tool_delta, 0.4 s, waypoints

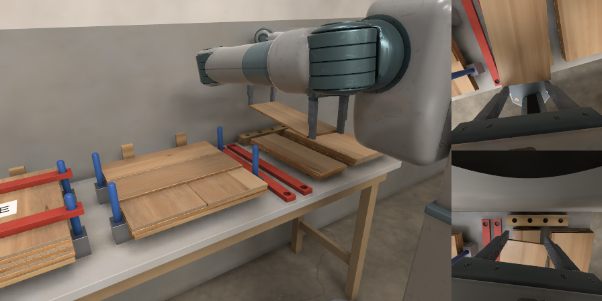R 146 331 1310, -1 100 5, 92 -1 39, 96. L 308 336 919, 2 100 -4, 92 0 39, 97. Base. Camera 524, -1 39 92, 100 2 0

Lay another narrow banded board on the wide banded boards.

R488482500500494526499 L526382494501505526499 B500500500
